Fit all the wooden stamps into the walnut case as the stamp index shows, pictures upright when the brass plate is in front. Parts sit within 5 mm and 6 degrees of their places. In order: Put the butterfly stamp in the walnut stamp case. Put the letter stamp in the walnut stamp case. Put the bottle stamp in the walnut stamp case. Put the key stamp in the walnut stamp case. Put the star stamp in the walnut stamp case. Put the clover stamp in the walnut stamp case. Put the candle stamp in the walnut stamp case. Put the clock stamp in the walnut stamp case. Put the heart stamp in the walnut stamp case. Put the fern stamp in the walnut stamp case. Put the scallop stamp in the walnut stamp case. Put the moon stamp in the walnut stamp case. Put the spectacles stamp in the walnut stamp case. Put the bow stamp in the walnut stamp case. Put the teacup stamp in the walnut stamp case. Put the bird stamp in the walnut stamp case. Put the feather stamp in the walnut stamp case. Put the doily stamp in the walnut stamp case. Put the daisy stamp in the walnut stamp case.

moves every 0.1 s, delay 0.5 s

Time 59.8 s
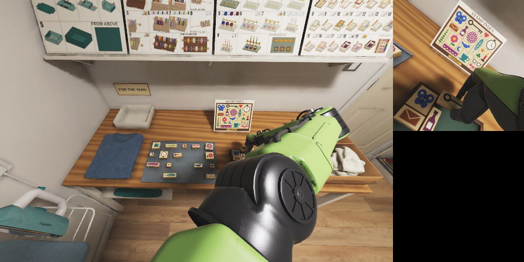C549 R575682378502600494503506600011t515528624i515565626m506544572r490540564e581570319 E448549

R499511499502500501500
R499510499
R499508499502500500500
R499507500
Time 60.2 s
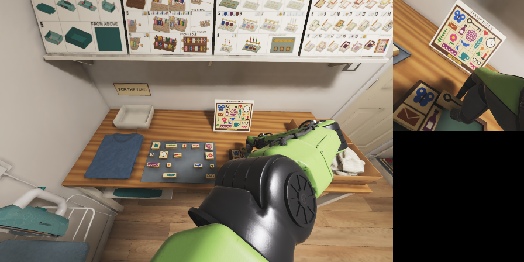C549 R576688378499600498504502600011t515528624i515565626m506544572r490540564e582579312 E448549

R499506500
hold
hold
hold
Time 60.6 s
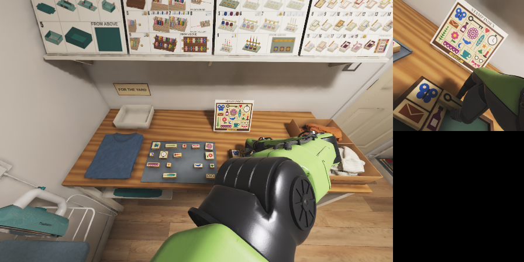C549 R575692378498600500504500600011t515528624i515565626m506544572r490540564e582586308 E448549

Rt500501500i500499500
Rt499500500i500499500
Rt500498500i500501500
Rt500497500i500503500
